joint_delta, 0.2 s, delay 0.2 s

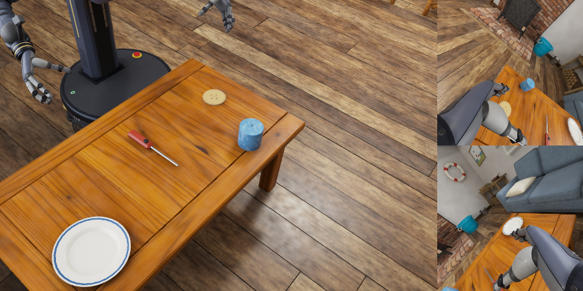R joints -56 14 51 140 58 -31 71, 312 -434 273, 81 44 -39, 43 -90 -12, 96, tips 15 -12 123, 21 106 124, 4 106 125, -13 107 122, -28 104 102. L joints -12 18 12 141 44 -75 77, 427 179 269, 31 -86 -40, -81 -46 37, 96, tips 15 12 123, 21 -106 124, 4 -106 125, -13 -107 122, -28 -104 102. Torso joints 421. Camera 1293 -895 1124, -40 53 -75, 76 64 5

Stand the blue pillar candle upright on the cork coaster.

R500501505503500495505500 L505501501502501494504500 T487
